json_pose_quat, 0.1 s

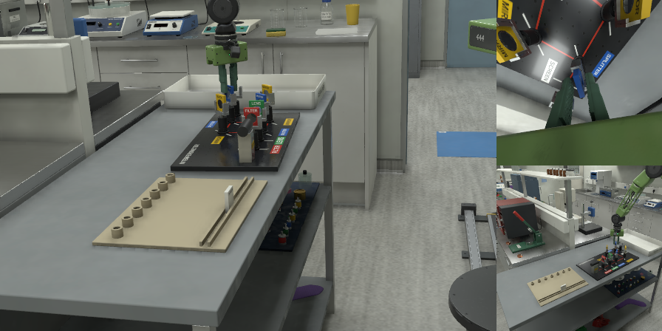R 853 -289 104, 0 0 -100, 96 29 0, 22. Base. Camera 1370 1626 546, -27 -91 -32, -95 30 -6
{"arm": {"position": [0.853, -0.289, 0.104], "rotation": [0.001, 0.596, 0.803, 0.001], "gripper": 0.022}, "base": [0.000, 0.000, 0.000]}

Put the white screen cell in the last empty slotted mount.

{"arm": {"position": [0.853, -0.289, 0.114]}}
